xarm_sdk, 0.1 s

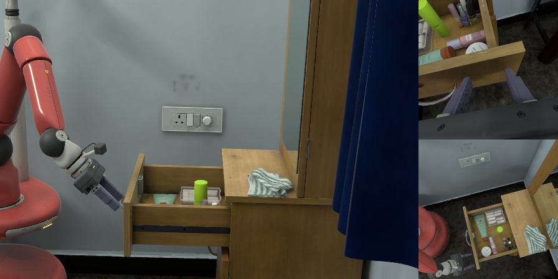R 570 89 95, 50 50 -70, 70 -71 0, 56. Camera 1809 -839 737, -67 69 -29, 71 70 3
arm.set_servo_cartesian([569.8, 89.4, 94.6, -179.8, -45.3, 44.6])
arm.set_gripper_position(435)

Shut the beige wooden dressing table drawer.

arm.set_servo_cartesian([578.4, 97.7, 94.1, -179.8, -45.2, 44.6])
